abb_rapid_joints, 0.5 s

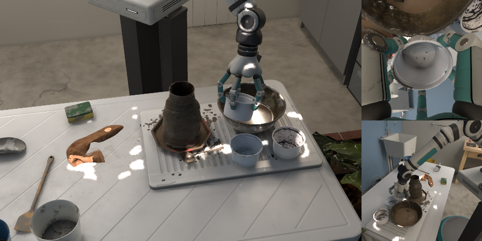R joints -80 49 83 -26 41 58, 249 643 190, 31 12 -94, 71 63 31, 91, tips 0 -51 146, 50 -17 146, 32 44 146, -32 45 146, -50 -16 146. Torso joints 717. Camera 1215 1132 1051, -60 -45 -66, -59 81 -2
MoveAbsJ [-79.8,48.9,82.6,-25.9,41.2,57.7], vmax, fine, tool0;
g_MoveTo 90.9;
Set_thumb [0.0,-51.1,146.3];
Set_index [50.5,-16.7,146.1];
Set_middle [32.1,44.2,146.2];
Set_ring [-31.7,44.6,146.4];
Set_little [-50.4,-16.5,146.3];
Set_torso [717.0];

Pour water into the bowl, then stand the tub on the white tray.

MoveAbsJ [-67.0,56.6,66.1,2.2,52.0,34.9], vmax, fine, tool0;
g_MoveTo 76.3;
Set_thumb [0.0,-41.4,144.4];
Set_index [36.6,-12.4,144.1];
Set_middle [23.8,32.4,144.2];
Set_ring [-23.3,33.2,144.4];
Set_little [-36.6,-11.7,144.2];
